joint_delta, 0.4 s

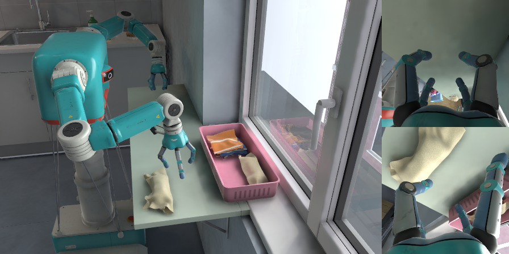R joints 13 76 -1 107 77 -96 19, 394 -505 108, 11 1 -99, 99 3 11, 65, tips 0 -40 123, 93 0 111, 0 39 123, -91 0 113. L joints 75 80 -84 125 -81 54 87, 371 246 89, -1 -35 -94, 85 49 -19, 69, tips 0 41 123, 42 0 123, 0 -41 123, -41 0 123. Torso joints 388. Base. Camera 305 -1492 768, 12 88 -47, 99 -14 -1

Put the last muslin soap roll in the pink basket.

R371519570561517518507501t500500500i503500497m500500500r496500497 L500500500500500500500501t500500500i500500500m500500500r500500500 B500500500
